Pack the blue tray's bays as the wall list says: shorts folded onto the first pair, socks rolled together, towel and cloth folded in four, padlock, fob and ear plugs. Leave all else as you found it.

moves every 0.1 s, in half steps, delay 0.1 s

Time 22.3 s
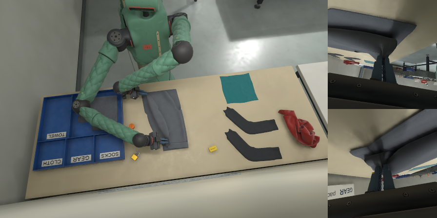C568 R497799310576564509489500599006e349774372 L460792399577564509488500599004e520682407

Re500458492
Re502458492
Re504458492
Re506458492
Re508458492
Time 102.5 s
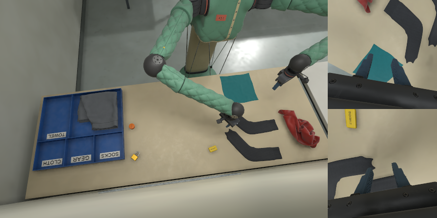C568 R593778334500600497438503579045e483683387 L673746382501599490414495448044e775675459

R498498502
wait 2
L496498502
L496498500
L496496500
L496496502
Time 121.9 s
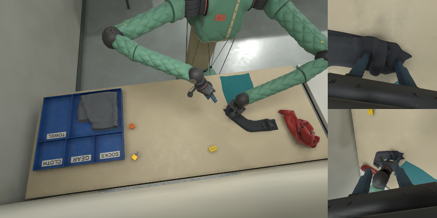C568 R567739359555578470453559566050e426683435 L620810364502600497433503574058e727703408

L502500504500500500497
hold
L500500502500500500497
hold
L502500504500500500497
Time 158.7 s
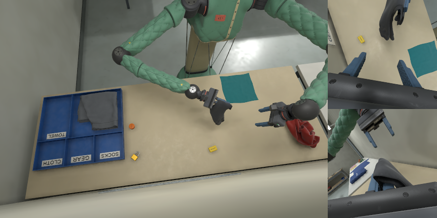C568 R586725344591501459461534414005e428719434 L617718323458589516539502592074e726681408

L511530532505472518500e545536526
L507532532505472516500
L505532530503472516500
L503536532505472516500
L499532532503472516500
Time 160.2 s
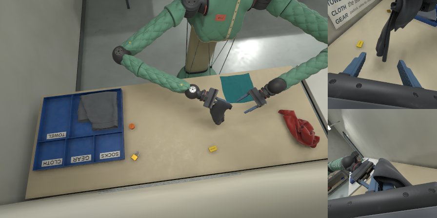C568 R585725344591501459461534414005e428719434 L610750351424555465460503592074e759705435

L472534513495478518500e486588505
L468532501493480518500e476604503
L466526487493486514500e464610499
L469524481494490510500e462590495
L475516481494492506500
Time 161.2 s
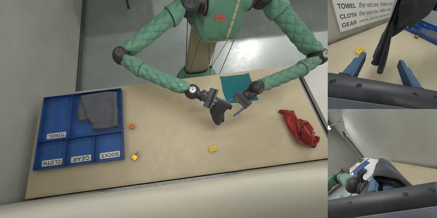C568 R585725344591501459461534414005e428719434 L597762349425537445441500581074e751739437

hold
hold
L500498502
hold
hold
hold
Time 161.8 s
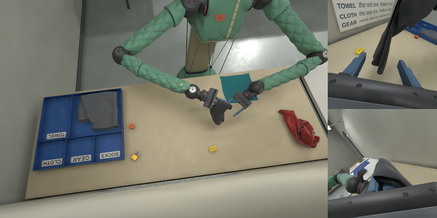C568 R585725344591501459461534414005e428719434 L597762349425537445441500581074e751740437

hold
hold
hold
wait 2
L492502496
L480508489
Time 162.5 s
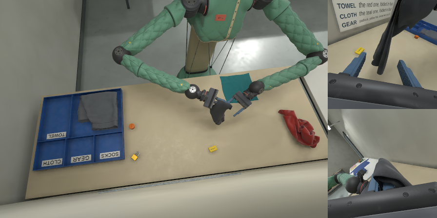C568 R585725344591501459461534414005e428719434 L597762349425537445441500581074e751740437

L469514479
L463516473
L459518471
L459518471
L465516475
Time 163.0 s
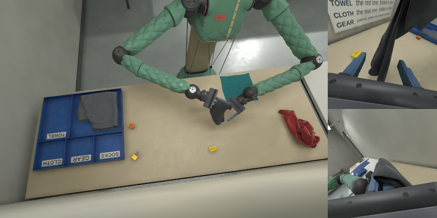C568 R585725344591501459461534414005e428719434 L587767342425537445441500581074e742744431

L471512479
L478508487
L486506491
L492500496
hold
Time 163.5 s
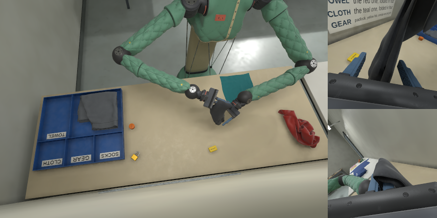C568 R585725344591501459461534414005e429719434 L580771337425537445441500581074e734747426

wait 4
L502496504
hold
hold
hold
L502498502500500500460
L502498502500500500460
L502496504500500500460
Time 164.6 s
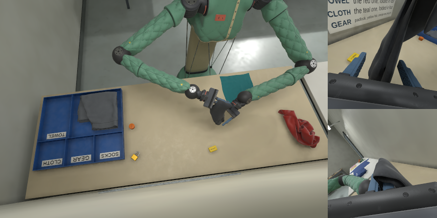C568 R585725344591501459461534414005e428719434 L580771336425537445441500581066e733747426

L502496504500500500460
L500498502500500500465
L500498502
hold
hold
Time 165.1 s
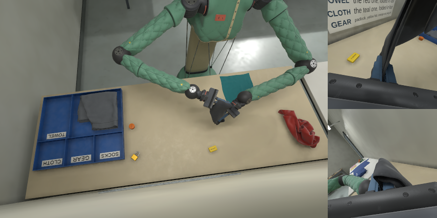C568 R585725344591501459461534414005e428719434 L580771336425537445441500581004e733747426

hold
hold
hold
L518496499500502502500
L536494495498506504500e526452495
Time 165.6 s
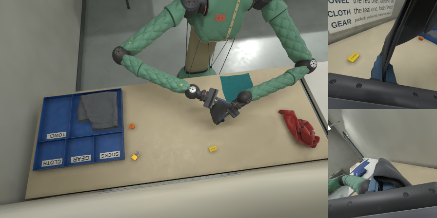C568 R585725344591501459461534414005e428719434 L580771337425537445441500581004e733747426

L552488492496512504500
L562484490496514506500
L558484490498514506500
L548484492498512504500
L540482495498510504500
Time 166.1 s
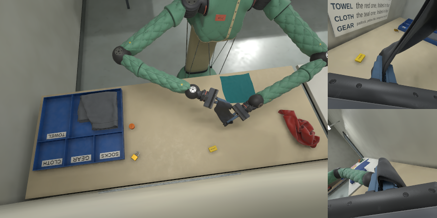C568 R586725344591501459461534414005e428719434 L594768333418532452450500586004e744727425

L538482497498510504500
L538478497498512504500
L536478497498512506500e475372471
L538472497498514506500e473392477
L550460498496520508500
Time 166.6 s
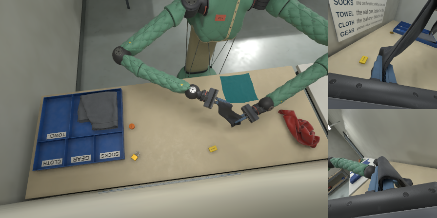C568 R586726344591501460462534414005e429719434 L604763331412527460458500591004e746695421

L558446496496522508500
L554438496498524508500
L542434498498524510500e484448497
L528436501498520508500e500492502
L522438501498518508500e500500500
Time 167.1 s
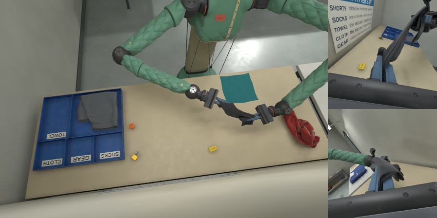C568 R586726344592501460462534414005e429719434 L616747329404519477477500597004e743671421

L516434501498518508500e490488494
L510430502500518506500e486482493
L506428504500516506500e492496494
L506424504500516506500e492496494
L508424504500516506500e484484491
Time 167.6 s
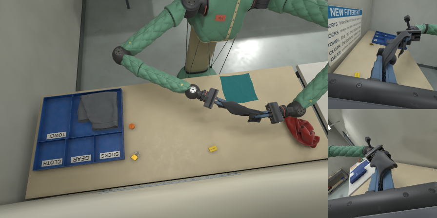C568 R586725344591501459461533414005e428719434 L619729329401513492492500600004e745666424

L506422504500516506500
L504428504500514506500
L504436504500512504500
L502452504500510504500
L502466504
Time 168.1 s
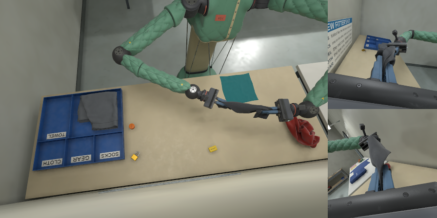C568 R586725344591501459461533414005e429719434 L620710330401509504504500600004e743658425

hold
hold
hold
hold
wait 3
R498500504498500500540 L504494502492504502500
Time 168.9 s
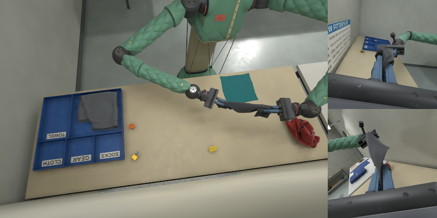C568 R586725344591501459461533414005e429719434 L620708330401509505505500600004e743657425

R498500504498500500540 L502492502484506503500e487518482
R498498504500500500540 L500492502476506505500e487520482
R500496504500500500531 L494494504468506507500
L494494506466506507500
R502498502 L496490504466508505500
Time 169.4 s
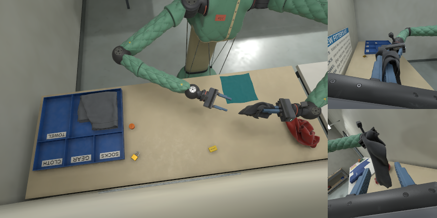C568 R585725344591501459461533414056e428719434 L619707330401506509510521597004e743660424

L494488504466508505500
L492488504466508505500
L494486504466506507500
L496486504464506507500e485522483
L496486504464508505500
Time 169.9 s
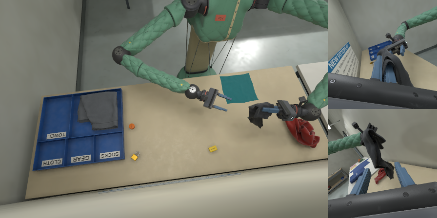C568 R585725344591501459461533414056e428719434 L617704330401504513514551585004e743666423

L494484504466508505500
L496486504466506507500
L498486504466506507500
L496484504466508507500
L494484504466508507500
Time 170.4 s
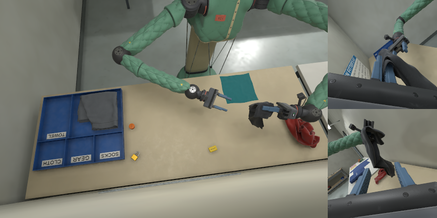C568 R585725344591501459461533414056e428719434 L616701330402504519515577563004e743670421

L494484504466506509500
L496480504466506511500e483522483
L498478504468506513500
L496476504466506513500
L496476504468506511500
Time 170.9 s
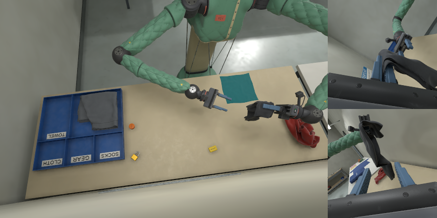C568 R585725344591501459461533414056e428719434 L614697331403501524510593535004e741674419

L494474502466506511500
L494472502466506513500
L496474504468508513500e475518479
L496472504468508513500
L494468504466506513500
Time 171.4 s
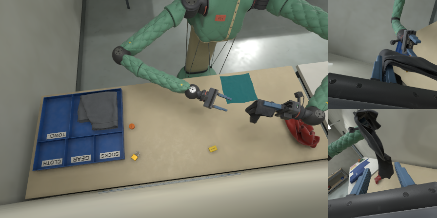C568 R585725344591501459461533414056e428719434 L612690331405499530500600504004e739678417

L496470504466506511500
L496470504468506511500
L496472504468506513500
L494472504466506513500
L494470504468506513500e471506479
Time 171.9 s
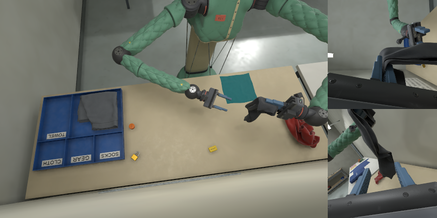C568 R585725344591501459461533414056e428719434 L610683331407499536488596473004e736680415

L494468504468506511500e469506477
L496468504466506513500e469510477
L496470504469506515500
L496470504469504515500
L494470504469504517500
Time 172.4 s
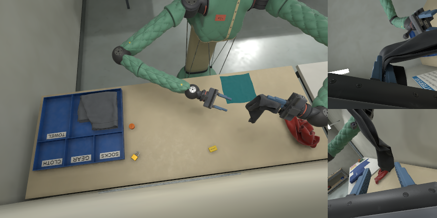C568 R585725344591501459461533414056e428719434 L608675331409499542475581447004e733681412

L496468504471504517500
L496466504469504517500
L496464504469504517500
L494466504471504517500
L494466504469504517500e467504481
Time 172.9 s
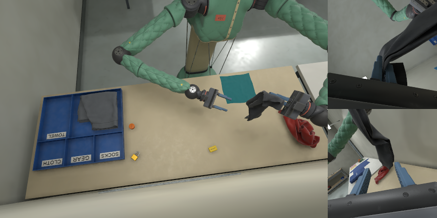C568 R585725344591501459461533414056e428719434 L606667331411498546462557427004e729683409

L494464504469504517500
L494462504469504515500
L494462504469506515500
L494464504469506517500
L496466504471504517500
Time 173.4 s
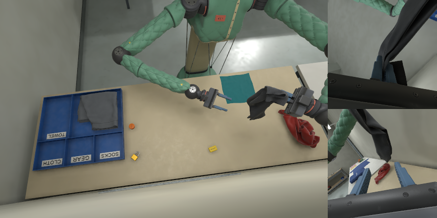C568 R585725344591501459461533414056e428719434 L604658331414499550451527417004e724683407

L496468504473502515500
L496470506474504513500
L498476506482504511500
L500482504488502508500
hold
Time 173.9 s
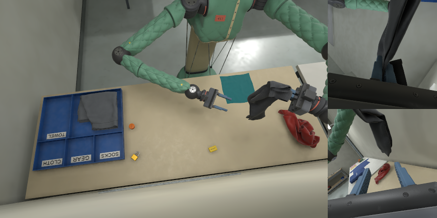C568 R585725344591501459461533414056e428719434 L602651331415500553447502415004e719683404

L502494504
L502496504498500500500
hold
hold
hold
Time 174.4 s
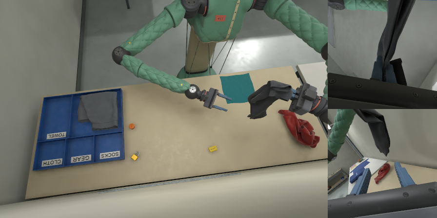C568 R585725344591501459461533414056e428719434 L602650331415501553447500415004e719683404

hold
hold
hold
hold
hold
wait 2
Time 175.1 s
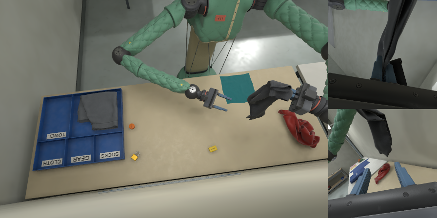C568 R585725344591501459461533414056e428719434 L602650331415501553447500415004e719683404

R502496502498500500500
R502496502494500502500
R502498504490500504500
R502498504486500507500
R502498502482500509500
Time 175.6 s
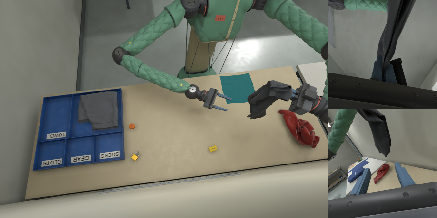C568 R585725344591501459461529413056e428720434 L602650331415501553447500415004e719683404

R502498502478500511500
R502500504472500513500
R500502504469500515500
R500502502467500517500
R502500502461500519500
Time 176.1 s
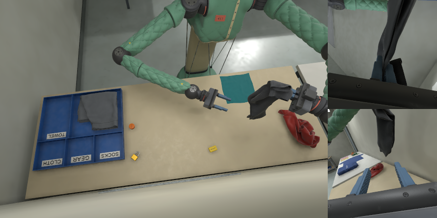C568 R585726344591501459459504409056e428720434 L602650331415501553447500415004e719683404

R502500502457500520500
R502502502455500522500
R502502502453500524500
R502502502449500524500
R500504502445498526500
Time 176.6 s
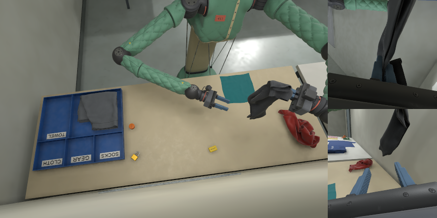C568 R585727344591503459463458417056e428720434 L602650331415501553447500415004e719683404

R500504502441498528500
R500504502437500530500
R502504502435500532500
R502502500433498532500
R502502500431498535500
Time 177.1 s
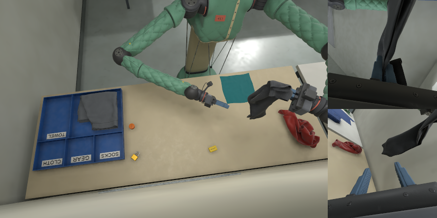C568 R585730344591504458483412455056e428721435 L602650331415501553447500415004e719683404

R500504502429498535500
R500502502425498537500e510516496
R502506502425498537500
R502502500423498539500
R502504502423498539500
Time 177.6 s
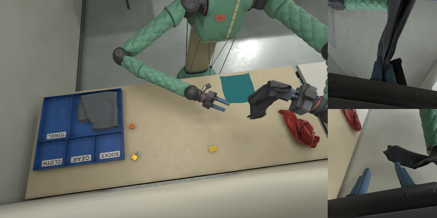C568 R584731343590505457516404523056e428722435 L602650331415500553447500415004e719682404

R502498502421498539500e512522494
R504502502421496541500e512526494
R506500502419496541500
R506500504417496541500e514530493
R506502506421498541500
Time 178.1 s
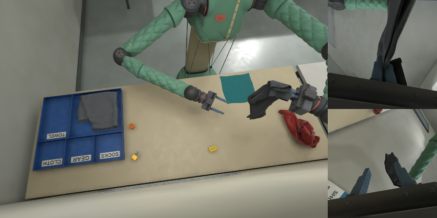C568 R584733342589506455543459580056e429724436 L602650331415501553447500415004e719683404

R506500504419498541500e512524494
R506500504421496541500
R506506506421498541500
R506498506421498541500e512516492
R506502506423498541500e512510490
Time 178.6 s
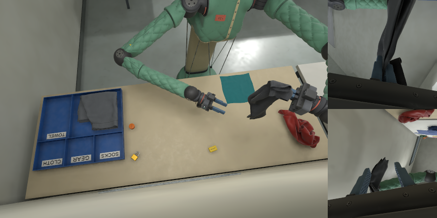C568 R583735342588506454540543581056e429726437 L602650331415500553447500415004e719683404

R506502506423496541500e508498488
R504500504427496539500e506494488
R502500502425498541500e508496488
R504500504427498539500
R504502506431498537500
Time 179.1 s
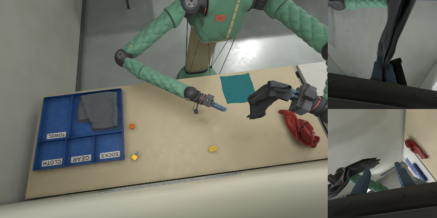C568 R582736341588506452509596528056e429730438 L602650331415500553447500415004e719683404

R502500504433498536500
R504500504437498536500
R502498502439498534500
R502500504441498532500
R502500504445498530500
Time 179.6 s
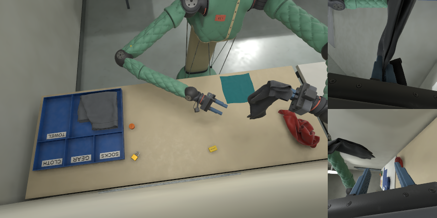C568 R582737341587505451475591466056e429730438 L602650331415501553447500415004e719683404

R502500504447498530500
R502500502449498528500
R502498502453498526500
R502498502457500526500
R502498504461500523500
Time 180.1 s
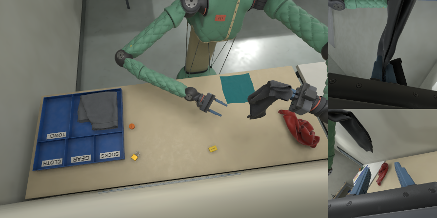C568 R582738340587504450456553428056e429731438 L602650331415501553447500415004e719683404

R502500504465498519500
R500500502469498517500
R500498502471500517500
R502498504475500515500
R502498504480500511500
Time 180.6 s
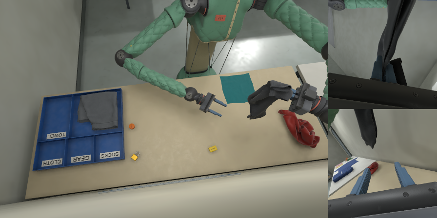C568 R581738340586504449450517415056e429731438 L602650331415501553447500415004e719683404

R502498504484500509500
R502498504486500509500
R502498502490500506500
hold
hold
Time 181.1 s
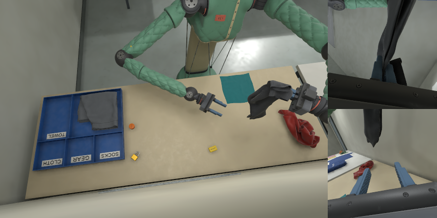C568 R581738340586504449449500414056e429731439 L602650331415501553447500415004e719683404

R502496504500500500528 L494496508500502500500
L483496515500504500500
L471498519498508500500
L465500523498512502500
L461500525500512502500
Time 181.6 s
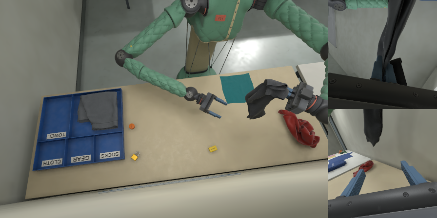C568 R581738340586504449449500414084e429731439 L598651333417501556444500417004e716683402

L463498525500512500500
L463496527500512500500
L463498525500512500500e451500482
L463500525498512500500
L463498525498512500500
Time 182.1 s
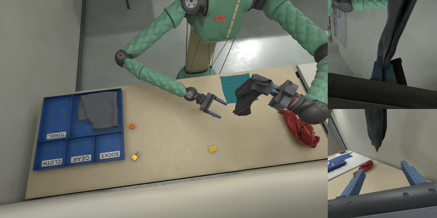C568 R581738340586504449449500414084e429731438 L587651340424500565435501424004e708683399

L461498525500512500500
L461498525500512502500
L463498525500512502500
L465500525500512500500e445502484
L463500525500512500500e443498484
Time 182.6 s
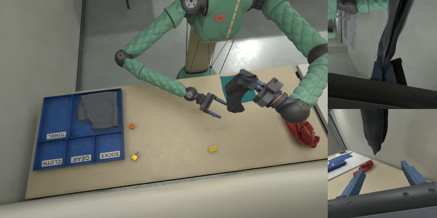C568 R581738340586504449449500414084e429731438 L576652346432500573427500432004e698684395

L463498525500512500500
L465498525500510500500
L471498521500508500500
L481498517500508500500
L488498512
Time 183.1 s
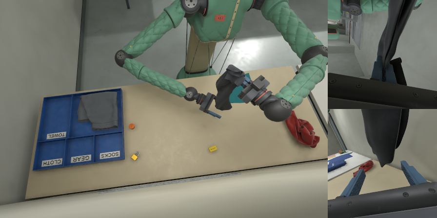C568 R581738340586504449449500414084e429731438 L565652351439500579421501439004e689683393

L496496508
hold
L502496504
hold
hold
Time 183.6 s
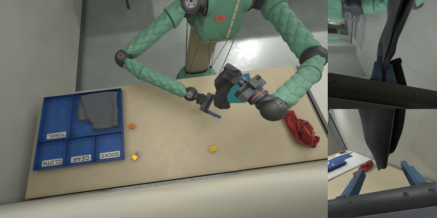C568 R581738340586504449449500414084e429731438 L564652352441500581419501441004e687683392

hold
hold
hold
hold
hold
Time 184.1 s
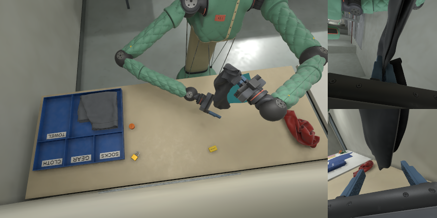C568 R581738340586504449449500414084e429731438 L563652352441500581419501441004e686683392

L504496504
hold
hold
hold
hold
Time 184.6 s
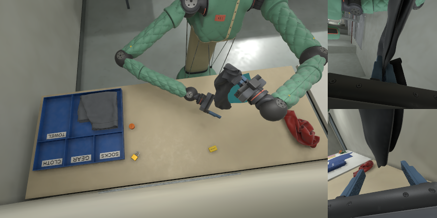C568 R581738340586504449449500414084e429731438 L564652352441500581419501441004e687683392

hold
hold
hold
hold
hold
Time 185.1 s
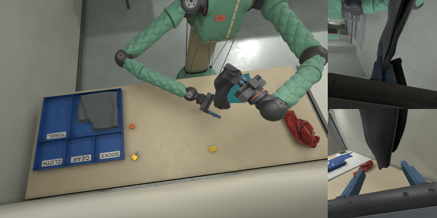C568 R581738340586504449449500414084e429731438 L564652352441500581419501441004e687683392

hold
hold
L502506506
L502516506
L502526504
